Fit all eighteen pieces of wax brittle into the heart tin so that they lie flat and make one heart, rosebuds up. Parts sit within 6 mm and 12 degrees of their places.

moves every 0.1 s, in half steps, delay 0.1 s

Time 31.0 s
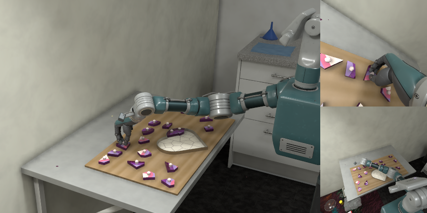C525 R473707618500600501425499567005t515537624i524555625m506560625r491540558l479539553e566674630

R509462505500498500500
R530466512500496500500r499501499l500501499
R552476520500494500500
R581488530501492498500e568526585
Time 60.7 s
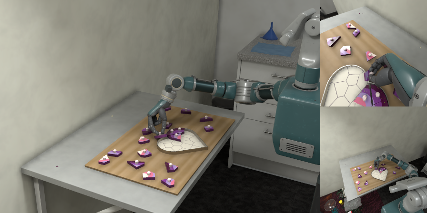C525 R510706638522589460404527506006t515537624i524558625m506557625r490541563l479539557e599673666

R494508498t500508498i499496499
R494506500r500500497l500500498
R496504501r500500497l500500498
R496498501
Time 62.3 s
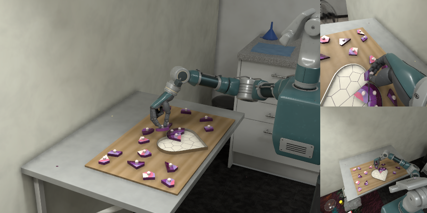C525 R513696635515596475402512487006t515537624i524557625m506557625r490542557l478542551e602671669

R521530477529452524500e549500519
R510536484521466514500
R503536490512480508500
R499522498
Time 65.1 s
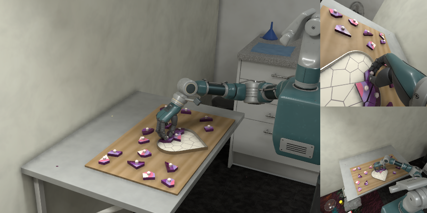C525 R518707632501600499415501447014t515532624i524562625m506562625r490542557l478541552e609674671

R495476505t500497500m500503500r500499506l501498505
R496474515500502500500r500500504
R494478538500506500500r500500502l500500502
R495488563500508500500t500503500i500498500m500498500r500500504l500500504
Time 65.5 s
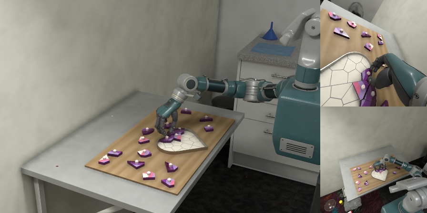C525 R518702634501600499415500448020t515529624i524564625m506565625r490540563l479539556e609673671

R493496594502512501500i500499500m500499500r500500503l500500503
R493500612502516501500t500507498i499497499m500497499r500501499l500501500
R492502622500518500500t499500500i499500500m500499500r500500501l500500501
R491504624500518500500t500503500i500498500m500498500r500500499l501500500
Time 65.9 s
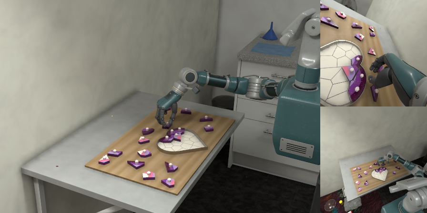C525 R517701653501600500410501456013t515534623i523562625m506563625r490541564l478540558e612670673

R493504625502518501500t501505499i500497499m500497499r500500497l501500498
R493502625502518501500t500499500i501499500m500499500r500500501l500500501e530474519
R493502625502518501500t500497501
R491504624502518501500i500501501r500500502l500500502
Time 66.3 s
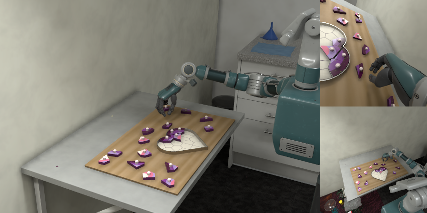C525 R517701678500600500405500468010t515535623i524561625m506561624r490540565l479539558e613667675

R491504624502516501500r500500501
R489504624502516501500
R488510613502516501500
R488518596502514501500
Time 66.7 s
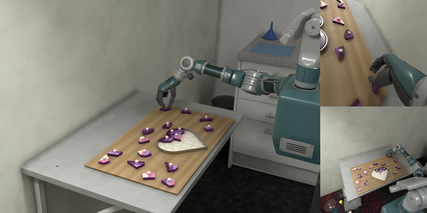C525 R517701702500600500402500479014t515532624i523561625m506561625r490540566l479539560e607664674

R490520568502510501500
R491518541
R490512522
R491506512502502501500
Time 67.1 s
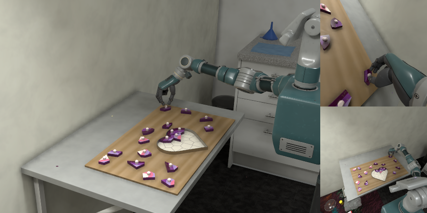C525 R516704713500600501401500484014t515532624i523561625m506561625r490540566l479539560e599660671

R492504508
hold
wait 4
R494504507
hold
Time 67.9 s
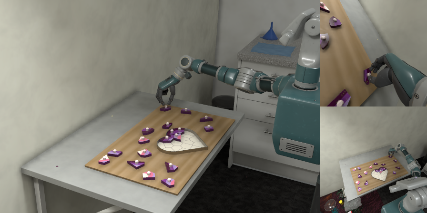C525 R516704714500600501401500485014t515532624i523561625m506561625r490540566l479539560e599661671

hold
hold
R492512506498500499500
R492522506
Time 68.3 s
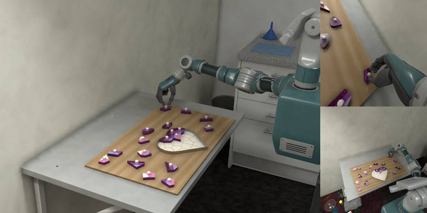C525 R517704713500600501401500485014t515532624i523561625m506561625r490540566l479539560e599661671

R492524506
R492520506t500503500i500497500m500498500
R492516506t500503499i500499500m500500501
R492512508t500507498i500497499m500498499r500500498l500500498
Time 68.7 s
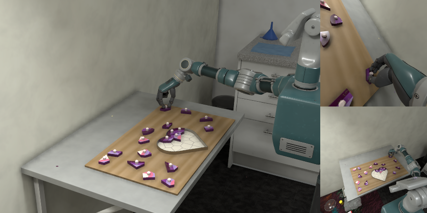C525 R517707713500600501401500485011t515534624i523560625m506560625r490540566l479539560e599662671

R492510508t500505500i500496500m500496500r499500500l501500500
Rt500503501m500495500
Rt500498500i500501500m500501500r500500501l500500501
Rt500503498i500500499m500500499r500500499
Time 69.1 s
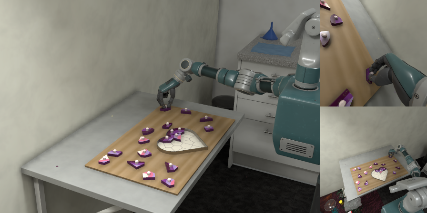C525 R517707713500600501401500485007t515536625i524558626m506558626r490540566l479539559e599662671

Rt501507497i499498499m500498498r500500497l500500497
Ri499497499r500500497
Rm500497499r500500497
R492508508r500500497l501501498
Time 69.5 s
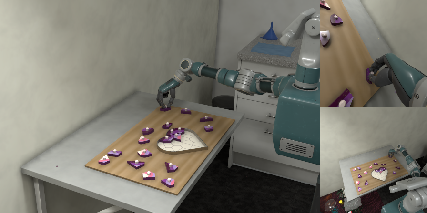C525 R517708713500600501401500485007t515537624i523558625m506559625r490540562l479540556e599662671

R492506508l501501498
R492504508r500500497l501501498
R492496508r500501497l500500498
R492488506
R492474500500498500500i500497499r500501497l500500498
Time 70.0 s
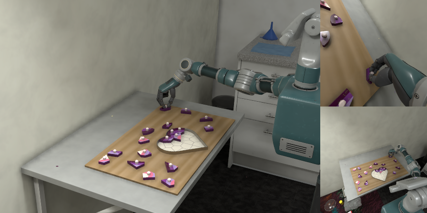C525 R517706713500600501401500485007t515537624i523558625m506559625r490541559l479540554e599662671

R491466489500494500500
R491466462498484499500e559496526
R491476435498474499500r500501499l500501499
R490488400498462499500
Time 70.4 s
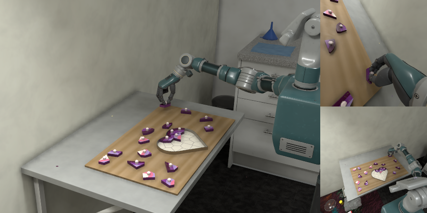C525 R516700707500600500403500477006t515537624i524558625m506559625r490541557l478540552e601660672

R488496377500454500500
R487502364500448500500r500501499l500501499
R487502364498446499500e531514506
R487502364498446499500
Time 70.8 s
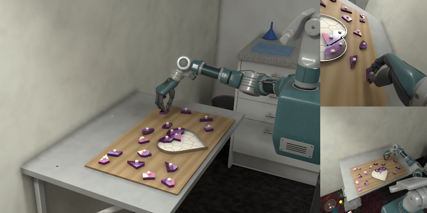C525 R515699679500600501418501443006t515537624i524558625m506559625r490542556l478542551e605665673

R488502362498448499500
R488504362498448499500
R487502364498448501500
R487502364498448501500
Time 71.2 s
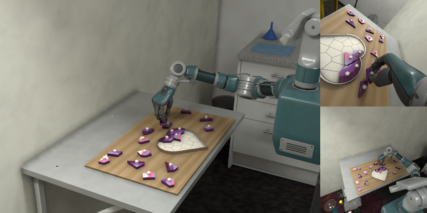C525 R514699650500600501444501417006t515537624i524558625m506559625r490543556l478542551e599668668

R487504366498450499500
R487508380500456500500e474504483
R489512404500464500500
R492522438500474500500
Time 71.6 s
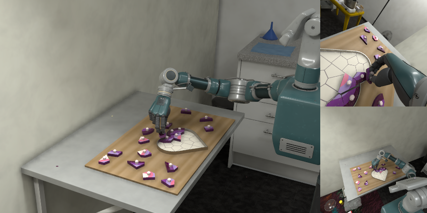C525 R512700626499600501472501404006t515537624i524558625m506559625r490543556l478542551e589670662

R493528465498484499500
R493524486
hold
hold
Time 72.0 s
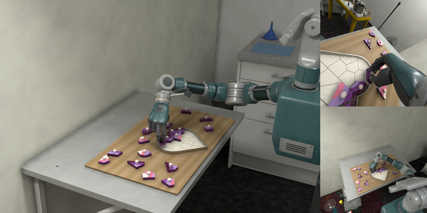C525 R512703621500600500479500402006t515537624i524558625m506559625r490543556l478542551e588672659

R494504500
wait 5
R491502502
Rm500496498
hold
hold
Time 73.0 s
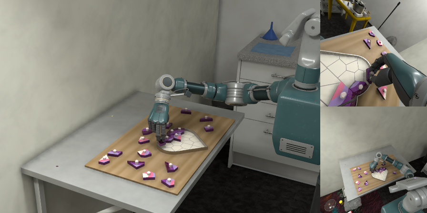C525 R512703621500600500479500402006t515537624i524558625m507559625r490543556l478542551e587672659

R493504502502500501500
R493506504503502503500
R495510505
R495514503
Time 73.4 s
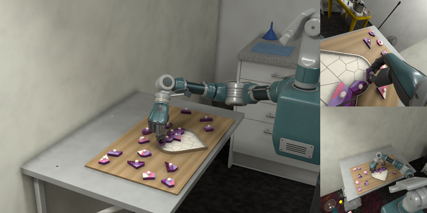C525 R512704621498600502478501402006t515537624i524558625m507558624r490543556l478542551e588672660

R494514500
R492514500500502500500
R493514502500504500500
R493514502
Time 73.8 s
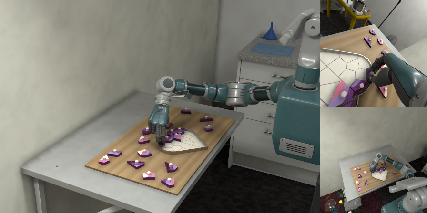C525 R511706621498600502477501403006t515537624i524558625m507558624r490543556l478542551e588673660

R493512502500502500500
hold
hold
hold
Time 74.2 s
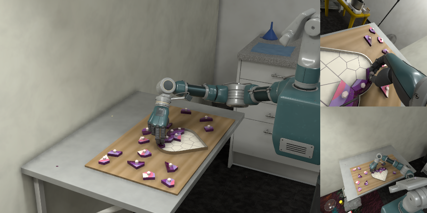C525 R511707622498600502476501403006t516537624i524558625m507558624r490543556l478542551e589674659

R494506500t500503499i500499499m500498499
R494508500t499500500i500499500m500499500
Rt500499500i500501500m500501500
Rt500498500i500502500m500502500
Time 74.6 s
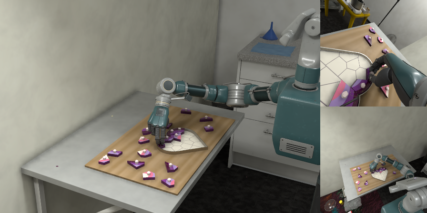C525 R511707622498600502476501403008t515536624i524558625m507559625r490543556l478542551e589674659

R496506501t500498500i500503500m500503500
R496502501t500497500i500504500m500503500
R494496500t500496500i500504500
R492486500
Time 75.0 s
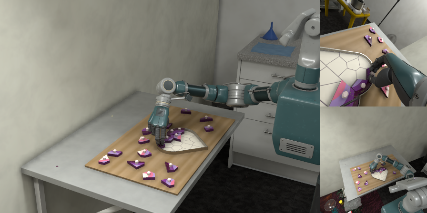C525 R511707622498600502476501403014t515533624i524562625m507562625r490543556l478542551e589674660

R488476499500504500500m500501500r500500503l501498502
R483474495500510500500t500498501i500501501r500499504l500499503
R464480486500524500500m500501501r500498507l501498506
R444488479500540500500t500501501i500499501m499499501r500498508l501498507
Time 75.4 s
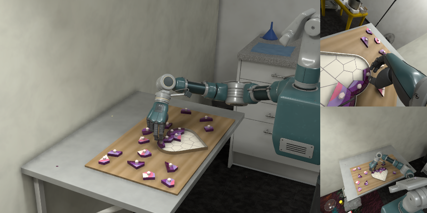C525 R509702621498600502468501405018t515530624i524564625m507563625r490541560l478540554e587672659

R422496468498558499500t500502500i499499500m499499500
R405500462498570499500t500508498i499496499m500496498r500500501l500500501
R396502457498576499500t500501500i500498500m500499500r500500501l500500501
R394502457499578502500
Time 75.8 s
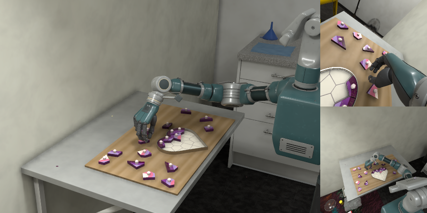C525 R492701613500600502430501429011t515535624i523561625m506561624r490540565l479539559e580671653

R394504455499580502500t500497501e460482464
R396504457499578502500
R405512462499570502500
R420520468500558500500
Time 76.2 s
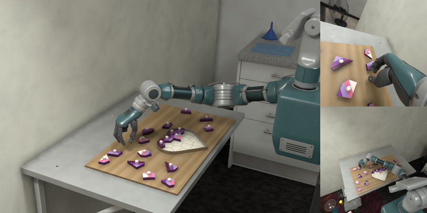C525 R475701606500600501405500468014t515532625i524561626m506562626r490540566l479539560e571668644

R444522479500540500500
R464516488501522502500
R480512497502510501500
hold
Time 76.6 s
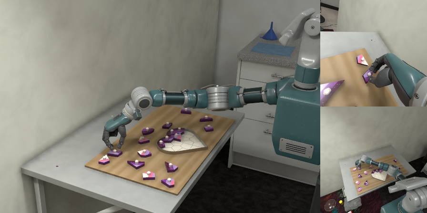C525 R466704602499600501400499493014t515532625i524561626m506562626r490540566l479539560e564667632

R492506500
R492506500500500500500
hold
hold
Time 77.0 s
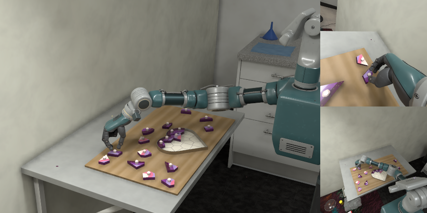C525 R465704602499600501400499494014t515532625i524561626m506562626r490540566l479539560e564667632

hold
R492512498
R494522498498500499500
R494526498
R492520500t500503500i500496500m500497500
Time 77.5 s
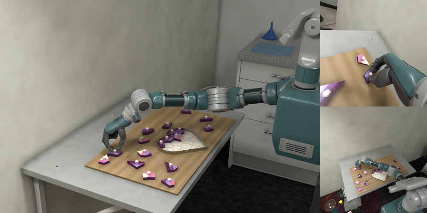C525 R466706602499600500400499494014t515532625i524561626m506562626r490540566l479539560e564668632

R492514500t500503499i500498499m500498499
R492512498t500508498i499496499m500496499r500500498l500501498
Rt501509497i499496498m500496498r500500497l501500497
Rt501508498i499496499l501500497
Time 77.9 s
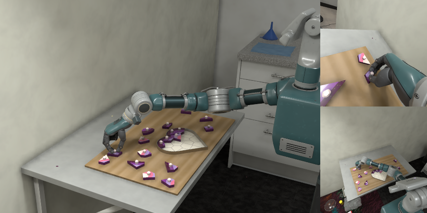C525 R466708602499600500400499494007t515536624i523558625m506559625r490540564l479539558e564669631

Rr500500497l501500497
R492508500r500500497
R492506500r500500497l500500498
R492504500r500500497l500500498
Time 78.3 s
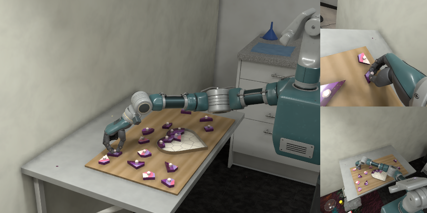C525 R466708602499600500400499494006t515537624i523557625m506558625r491540561l479539555e564669631

R492496500l500500498
R492488500r500501497l500501498
R497472503500502500500
R508464508
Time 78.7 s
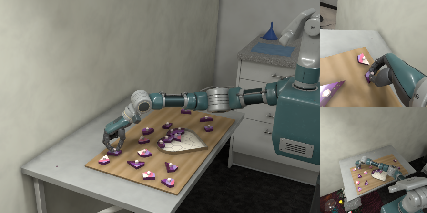C525 R466706602499600500400499494006t515537624i523558625m506558625r491540558l479540553e564668631

R528466520500502500500r499501499l500501499
R549476532500504500500
R576488548501506498500e569512597
R596498559501508498500t500506498r500501499l500501499e586516604
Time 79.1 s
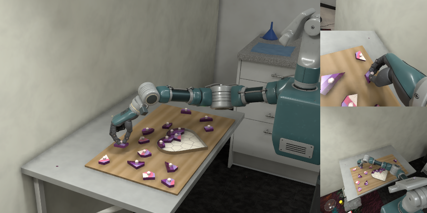C525 R476699608499600501400499497006t515537624i523558625m506558625r490541557l478541552e571669644

R605504564501508498500e599518601
R608504562501508498500e604514592
R608504562499508498500e608506585
R608504562499510498500
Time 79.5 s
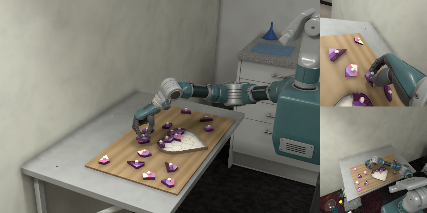C525 R499699621499600501400499503006t515537624i523558625m506559625r490542556l478542551e590672661

R607502564499510498500
R607504564501508496500
R607504564501508496500
R604506561501508498500
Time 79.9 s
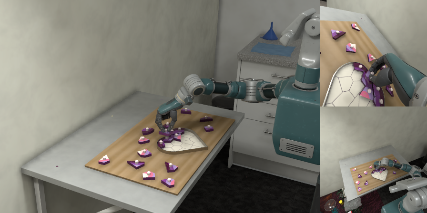C525 R522699634499600501400499510006t515537624i523558625m506559625r490542556l478542551e612672673

R591508554499508498500
R575512545499506498500
R548520530
R524528517501502498500e565472513
